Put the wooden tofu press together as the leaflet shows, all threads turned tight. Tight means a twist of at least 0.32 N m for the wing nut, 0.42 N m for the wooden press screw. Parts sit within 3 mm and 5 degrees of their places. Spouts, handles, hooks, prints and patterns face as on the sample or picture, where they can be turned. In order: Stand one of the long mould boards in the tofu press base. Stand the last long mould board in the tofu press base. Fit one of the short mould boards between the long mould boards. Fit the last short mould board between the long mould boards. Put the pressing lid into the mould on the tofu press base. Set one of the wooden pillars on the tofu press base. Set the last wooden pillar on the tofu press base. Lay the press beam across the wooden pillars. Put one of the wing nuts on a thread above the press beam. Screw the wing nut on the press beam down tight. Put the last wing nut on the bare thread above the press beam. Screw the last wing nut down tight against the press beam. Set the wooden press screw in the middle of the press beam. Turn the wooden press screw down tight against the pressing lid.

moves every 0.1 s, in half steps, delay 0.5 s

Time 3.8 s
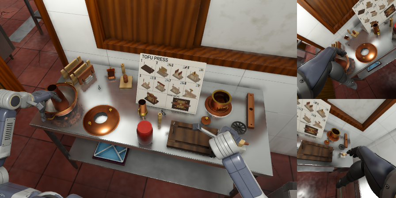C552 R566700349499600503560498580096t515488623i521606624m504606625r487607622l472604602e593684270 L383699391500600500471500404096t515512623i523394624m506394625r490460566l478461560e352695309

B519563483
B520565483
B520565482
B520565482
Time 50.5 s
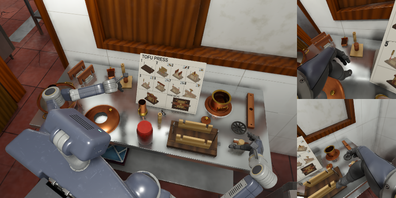C552 R603729367460564565585500553096t515488623i521606624m504606625r487607622l472604602e553744279 L445759475532592521554500416021t515471625i524435626m507435625r490460566l479461560e366721420

L414506562500482500500e490498494
L414506562500484500500e495498497
L414506562502484501500e500498500
L414506562502482501500e508496507
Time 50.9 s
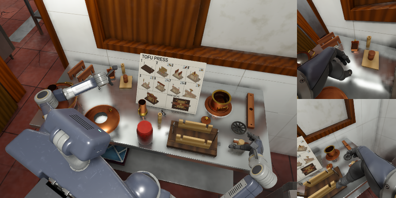C552 R603729367460564565585500553096t515488623i521606624m504606625r487607622l472604602e553744279 L428760488530592524563500422021t515471625i524435626m507435625r490460566l479461560e361721417

L417506561502482501500e513498510
L420504560502484501500e516496512
L421506558500484500500e523494516
L425506554500484500500
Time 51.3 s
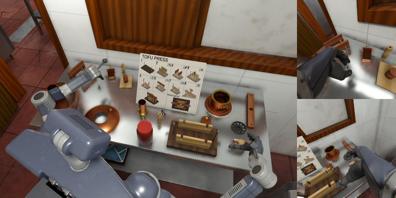C552 R603729367460564565585500553096t515488623i521606624m504606625r487607622l472604602e553744279 L409762502526593527573500431021t515471625i524435626m507435625r490460566l479461560e358720415

L434510548502486501500
L457516531502490501500
L480522514
L494516503
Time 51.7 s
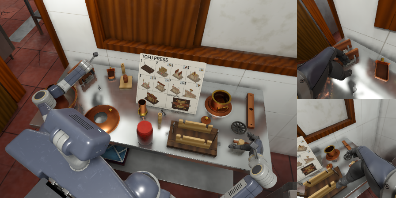C552 R603729367460564565585500553096t515488623i521606624m504606625r487607622l472604602e553744279 L391764516522593531581500441021t515471625i524435626m507435625r490460566l479461560e360719417

hold
hold
hold
hold
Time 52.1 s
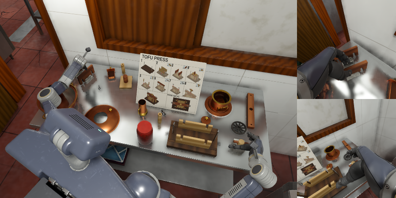C552 R603729367460564565585500553096t515488623i521606624m504606625r487607622l472604602e553744279 L377766526519593532586500449021t515471625i524435626m507435625r490460566l479461560e366719420

hold
L502498497
L503498495
hold
L499500497
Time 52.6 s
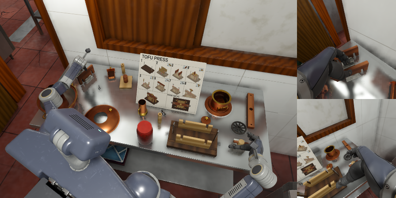C552 R603729367460564565585500553096t515488623i521606624m504606625r487607622l472604602e553744279 L376769527518593533586501450021t515471625i524435626m507435625r490460566l479461560e366720420

hold
hold
L498508499
L498518499
L499524497
